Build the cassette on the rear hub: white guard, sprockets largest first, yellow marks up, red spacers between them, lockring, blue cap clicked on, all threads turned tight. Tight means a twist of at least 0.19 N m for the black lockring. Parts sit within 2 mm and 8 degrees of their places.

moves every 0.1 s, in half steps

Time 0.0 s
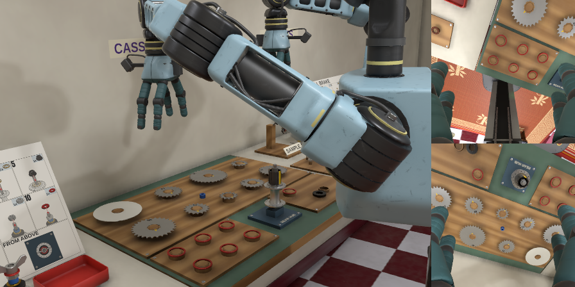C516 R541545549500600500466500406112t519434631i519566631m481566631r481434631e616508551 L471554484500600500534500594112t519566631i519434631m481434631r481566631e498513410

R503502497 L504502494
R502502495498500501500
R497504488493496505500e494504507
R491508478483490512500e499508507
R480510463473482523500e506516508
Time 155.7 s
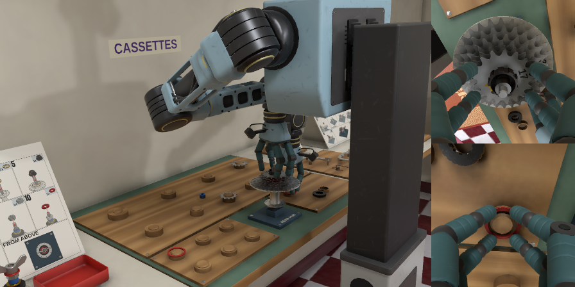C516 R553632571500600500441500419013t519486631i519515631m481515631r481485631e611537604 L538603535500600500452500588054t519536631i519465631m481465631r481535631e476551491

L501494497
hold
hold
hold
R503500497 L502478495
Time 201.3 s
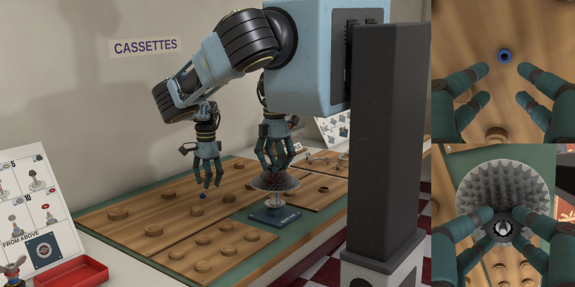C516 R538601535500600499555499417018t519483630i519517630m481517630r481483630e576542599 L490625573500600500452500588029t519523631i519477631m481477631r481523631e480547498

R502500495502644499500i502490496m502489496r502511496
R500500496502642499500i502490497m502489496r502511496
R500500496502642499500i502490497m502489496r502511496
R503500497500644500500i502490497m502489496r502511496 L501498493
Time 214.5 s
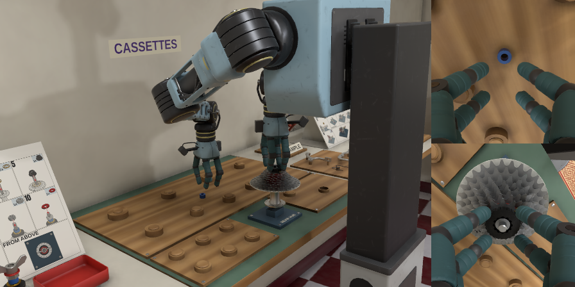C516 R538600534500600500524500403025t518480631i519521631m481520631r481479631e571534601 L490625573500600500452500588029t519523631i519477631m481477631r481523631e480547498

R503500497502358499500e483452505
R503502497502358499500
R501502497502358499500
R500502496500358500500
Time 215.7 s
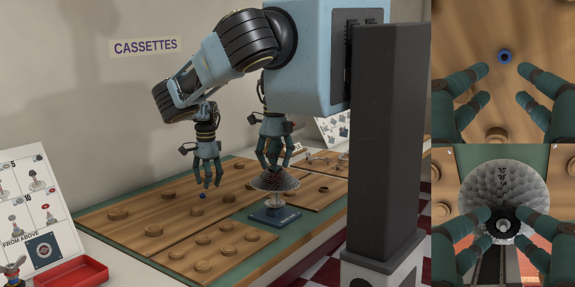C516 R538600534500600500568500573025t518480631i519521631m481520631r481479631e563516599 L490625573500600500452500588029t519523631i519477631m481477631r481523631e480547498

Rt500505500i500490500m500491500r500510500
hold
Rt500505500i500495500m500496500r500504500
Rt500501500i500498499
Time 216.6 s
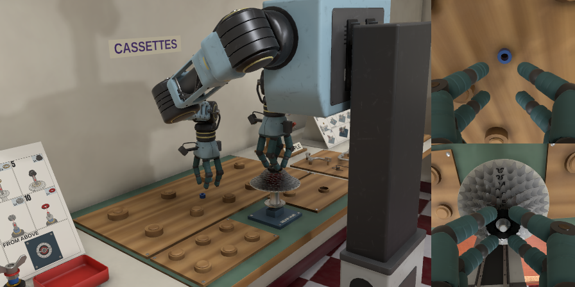C516 R538600534500600500576500565011t519486630i519514630m481513630r481487630e563517599 L490625573500600500452500588029t519523631i519477631m481477631r481523631e480547498

R501504497500634500500t500506498i500489496m500490496r500511496
R503504497500642500500i500488495m500489496
R503504497500646500500e526532511
R503504497500646500500
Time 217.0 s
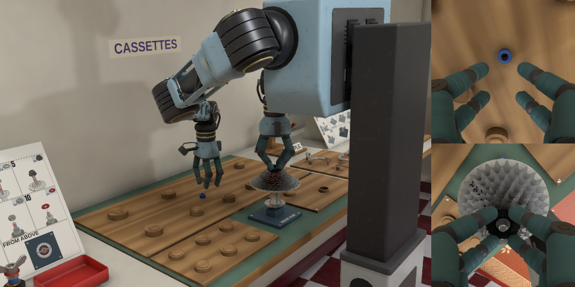C516 R538600534500600500600500493010t519487630i519513630m481513630r481487630e566523601 L490625573500600500452500588029t519523631i519477631m481477631r481523631e480547498

R503504497500646500500
R503504497500646500500
R503504497499646498500
R503504497499646498500
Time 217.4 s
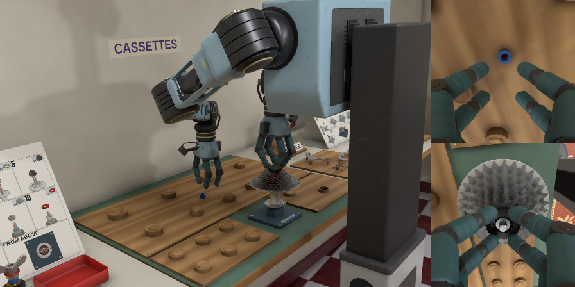C516 R538600535499600500562500421010t519487630i519513630m481513630r481487630e569530601 L490625573500600500452500588029t519523631i519477631m481477631r481523631e480548498

R503504497499646498500
R502504495502644499500
R502504495502644499500
R503504497500644500500e525532498
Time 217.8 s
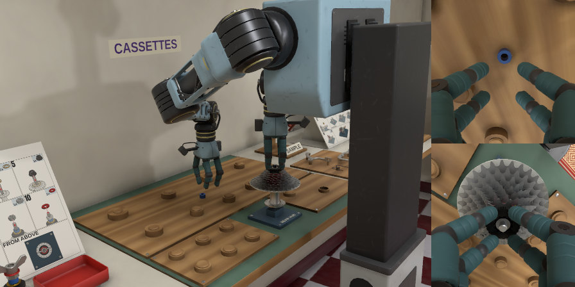C516 R538600534500600500484500401010t519487630i519513630m481513630r481487630e573537600 L490625573500600500452500588029t519523631i519477631m481477631r481523631e480548498

R503504497500646500500
R503502497499646498500
R503502497499646498500
R503502497500646500500
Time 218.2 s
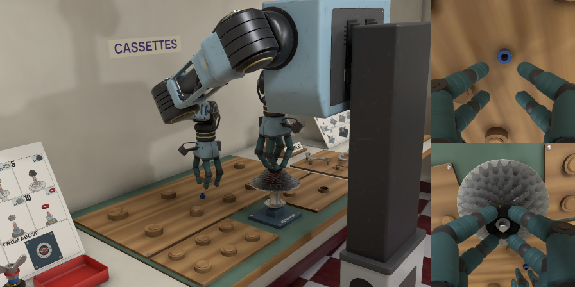C516 R538600535500600500416500446010t519487630i519513630m481513630r481487630e576543599 L490625573500600500452500588029t519523631i519477631m481477631r481523631e480548498

R502502495500646500500
R502502495500646500500e527532491
R502502495500644500500
R502502495500644500500
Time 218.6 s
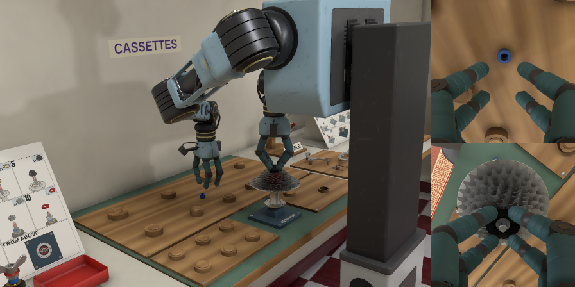C516 R538600535500600500403500525010t519487630i519513630m481513630r481487630e580550596 L490625573500600500452500588029t519523631i519477631m481477631r481523631e480547498

R502502495500644500500
R502502495500646500500
R502502495501646502500e526536480
R502502495501646502500
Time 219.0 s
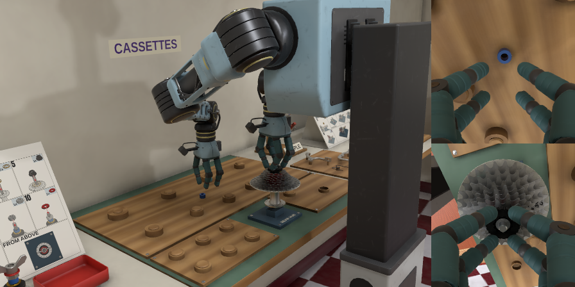C516 R538600535500600500453500588010t519487630i519513630m481513630r481487630e585557592 L490625573500600500452500588029t519523631i519477631m481477631r481523631e480547498

R502502495500646500500
R500502496500620500500
R500502496500576500500
hold
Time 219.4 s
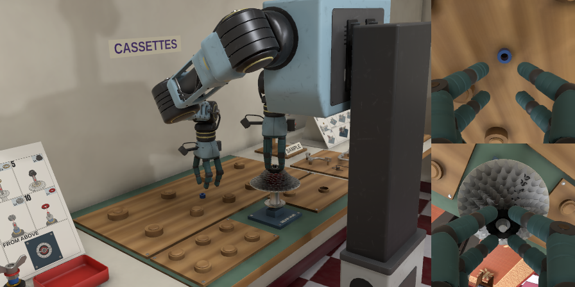C516 R538600535500600499522501598010t519487630i519513630m481513630r481487630e589564588 L490625573500600500452500588029t519523631i519477631m481477631r481523631e480547498

hold
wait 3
Rt500503499i500493497m500494497r500507497
Rt500497500i500501499m500502499r500499499
Rt500493501i500507501m500507501r500493501
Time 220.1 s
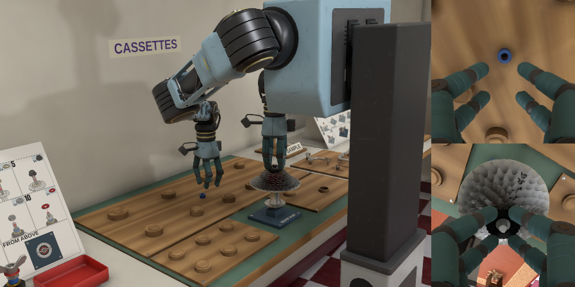C516 R538600535500600499526501597011t519486630i519514630m481513630r481487630e589564587 L490625573500600500452500588029t519523631i519477631m481477631r481523631e480548498

Rt500492501i500508501m500508501r500492501
hold
Rt500498500i500503500
Ri500501500
R503502497502498499500
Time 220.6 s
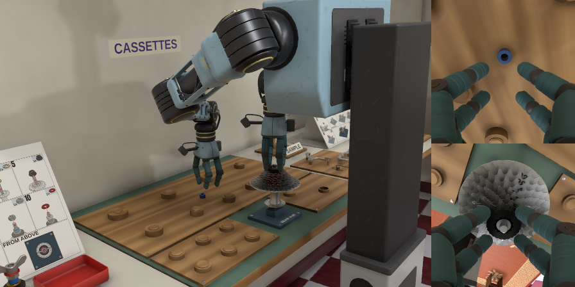C516 R538600534500600499526501597025t519479631i519521631m481521631r481480631e589564587 L490625573500600500452500588029t519523631i519477631m481477631r481523631e480547498

R503504497502486499500
R503504497502466499500
R501504497500428500500e483468527
R501502497500394500500
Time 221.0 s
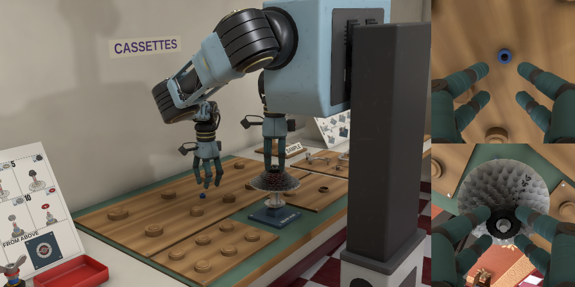C516 R538600534500600500509500600025t519479631i519521631m481521631r481479631e588563589 L490625573500600500452500588029t519523631i519477631m481477631r481523631e480547498

R501502497500372500500
R501502497500362500500
R503502497500358500500e475450533
R503502497500358500500
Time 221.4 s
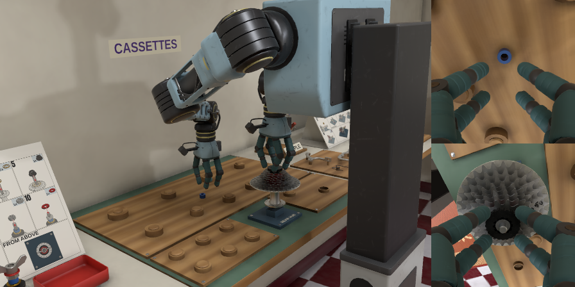C516 R538600535500600500438500579025t519479631i519521631m481521631r481479631e584556594 L490625573500600500452500588029t519523631i519477631m481477631r481523631e480547498

R503502497500358500500
R500502496499358498500
R500502496499358498500
R500502496500358500500e478450520
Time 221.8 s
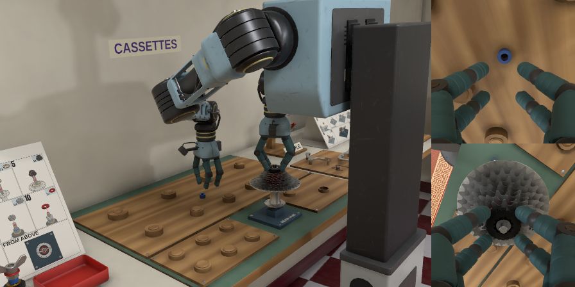C516 R538600534500600500400500509025t519479631i519521631m481521631r481479631e580549597 L490625573500600500452500588029t519523631i519477631m481477631r481523631e480548498

R503502497500358500500
R503502497500358500500
R503502497502358499500
R501502497502358499500
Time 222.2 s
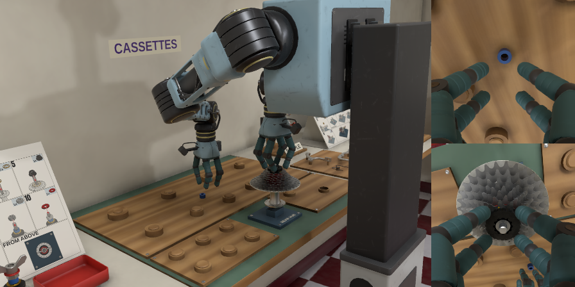C516 R538600534500600500425499434025t519479631i519521631m481521631r481479631e576542599 L490625573500600500452500588029t519523631i519477631m481477631r481523631e480547498

R501500497500358500500
R501500497500358500500
R501502497500358500500e482450510
R503502497502358499500
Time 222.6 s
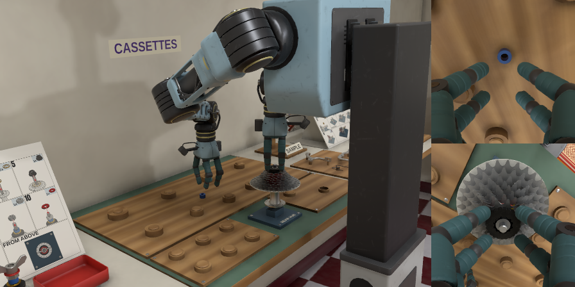C516 R538600535500600500496500400025t519479631i519521631m481521631r481479631e572536601 L490625573500600500452500588029t519523631i519477631m481477631r481523631e480547498

R500502496502358499500
R502502495502358499500
R502502495500358500500
R503502497500358500500
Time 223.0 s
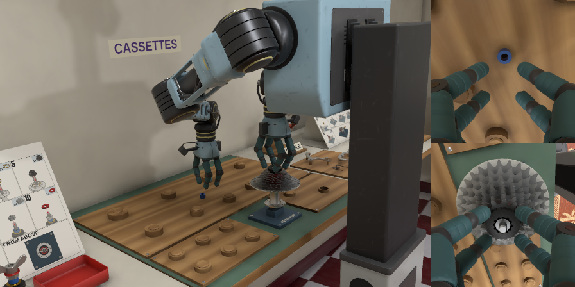C516 R538600534500600500570500428025t519479631i519521631m481521631r481479631e568529601 L490625573500600500452500588029t519523631i519477631m481477631r481523631e480547498

R503502497500358500500
R501502497500358500500
R501502497502358499500
R501500497502358499500
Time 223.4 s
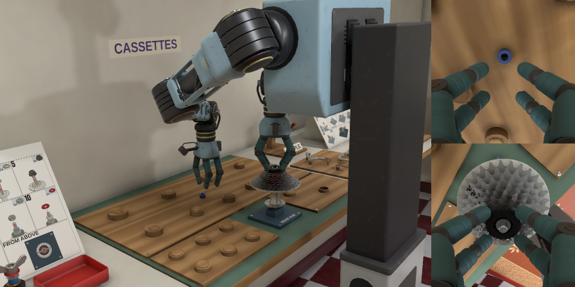C516 R538600534500600500600500501025t519479631i519521631m481521631r481479631e565522600 L490625573500600500452500588029t519523631i519477631m481477631r481523631e480547498

R503502497500358500500
R503502497500364500500
R503502497500402500500
R503502497500446500500
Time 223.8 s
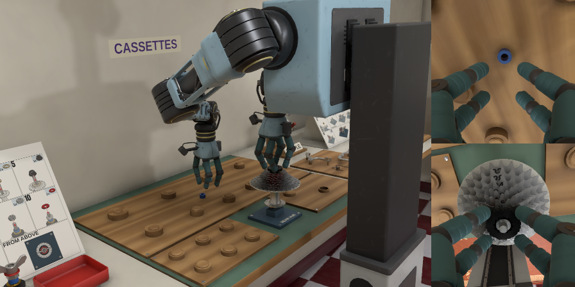C516 R538600534500600500572500569025t519479631i519521631m481521631r481479631e562516599 L490625573500600500452500588029t519523631i519477631m481477631r481523631e480547498

hold
Rt500505500i500495500m500494500r500505500
Rt500510500m500490500
Rt500504500i500495500m500495500r500505500
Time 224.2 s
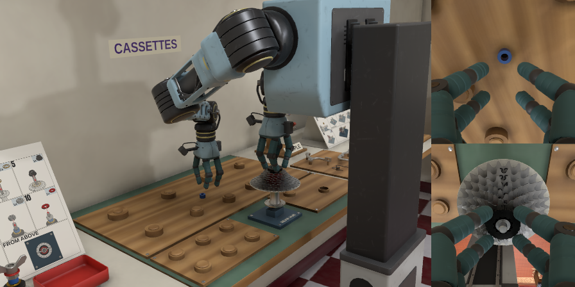C516 R538600535500600500566500575018t519483631i519518631m481517631r481482631e562516599 L490625573500600500452500588029t519523631i519477631m481477631r481523631e480547498

Rt500505500i500495500m500495500r500505500
Rt500502499i500496499m500496499r500504499
Rt500506498i500492497m500491497r500508497
R500502496500508500500
R500504496500546500500t500506498i500491497m500491497r500509497
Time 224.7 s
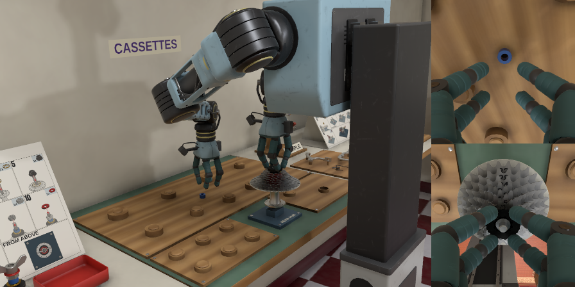C516 R538600535500600500567500575010t519487630i519514630m481513631r481487630e562516599 L490625573500600500452500588029t519523631i519477631m481477631r481523631e480547498

R500504496500590500500i500492497m500491496r500508497
R500504496502624499500t499506498i500490497m500489496r500509497
R503504497502640499500t499507497i500489496m500488495r500511496e522530510
R503504497502646499500
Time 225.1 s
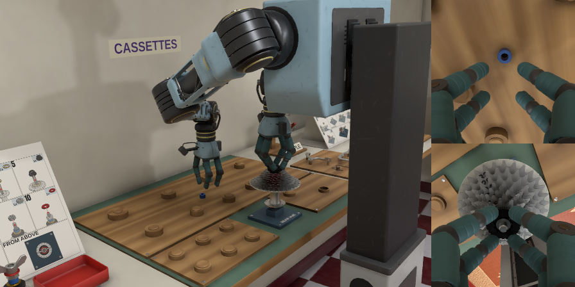C516 R538600534500600500597500526010t519488630i519514630m481513631r481487630e564520600 L490625573500600500452500588029t519523631i519477631m481477631r481523631e480547498

R503504497500648500500
R503504497500648500500
R503504497500648500500
R503504497500648500500
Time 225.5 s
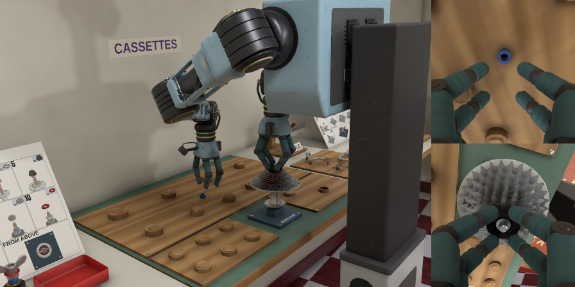C516 R538600535500600500584500446010t519487630i519513630m481513631r481487630e568527601 L490625573500600500452500588029t519523631i519477631m481477631r481523631e480547498

R502504495502646499500
R502504495500646500500
R502504495499646498500
R503504497499646498500e529534503
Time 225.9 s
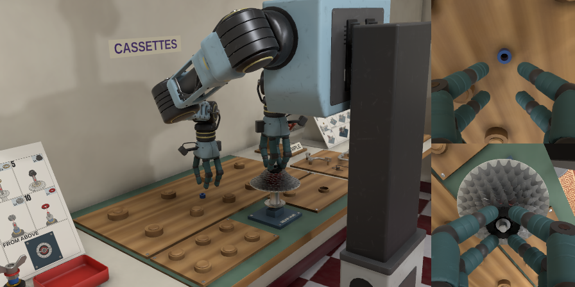C516 R538600535499600500516500401010t519487630i519513630m481513631r481487630e571534601 L490625573500600500452500588029t519523631i519477631m481477631r481523631e480547498

R502504495499646498500
R502504495500646500500
R502504495500646500500
R502504495500646500500
